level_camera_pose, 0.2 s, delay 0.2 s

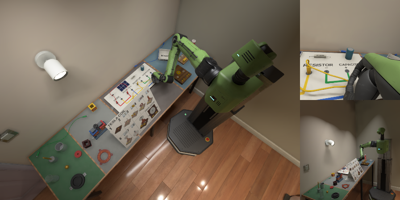R 35 1171 760, -38 92 -2, -30 -10 95, 0, tips 19 39 107, 20 50 108, 7 45 62, -10 43 55. Base. Camera 1238, 1 90 44, 100 -1 0
R509793440462592498470490595000t500500500i500500500m500500500r500500500 B500500500

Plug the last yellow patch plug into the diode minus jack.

R512792448463592511476479595000t500511494i502490493
